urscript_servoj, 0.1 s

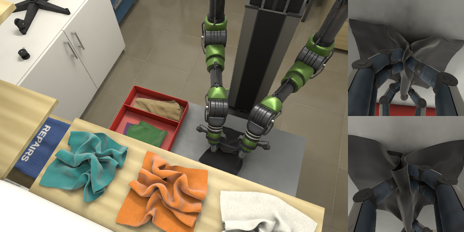R joints -20 1 88 -7 -53 -154, 504 -55 48, -6 14 -99, -100 0 6, 0, tips 0 -9 143, 12 8 146, -12 8 145. L joints -21 1 94 -9 -57 -155, 505 52 80, -4 -12 -99, 100 -1 -4, 0, tips 0 7 143, 12 -11 145, -12 -9 145. Torso joints 747. Base. Camera 975 12 1183, -42 -24 -88, -37 92 -8
servoj([-0.3495, 0.0243, 1.5361, -0.1256, -0.9199, -2.6928]) # right
rq_move(255) # right
set_thumb([0.000, -0.009, 0.143]) # right
set_index([0.012, 0.008, 0.146]) # right
set_middle([-0.012, 0.008, 0.145]) # right
servoj([-0.3713, 0.0138, 1.6390, -0.1544, -0.9967, -2.6967]) # left
rq_move(255) # left
set_thumb([0.000, 0.007, 0.143]) # left
set_index([0.012, -0.011, 0.145]) # left
set_middle([-0.012, -0.009, 0.145]) # left
set_torso([0.747])
set_base([0.000, 0.000, 0.0000])

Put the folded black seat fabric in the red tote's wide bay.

servoj([-0.3543, 0.0165, 1.5647, -0.1348, -0.9322, -2.6888]) # right
rq_move(254) # right
set_thumb([0.000, -0.004, 0.141]) # right
set_index([0.012, 0.003, 0.143]) # right
set_middle([-0.012, 0.003, 0.143]) # right
servoj([-0.3694, 0.0128, 1.6585, -0.1486, -1.0155, -2.7025]) # left
set_thumb([0.000, 0.002, 0.141]) # left
set_index([0.012, -0.007, 0.144]) # left
set_middle([-0.012, -0.004, 0.143]) # left
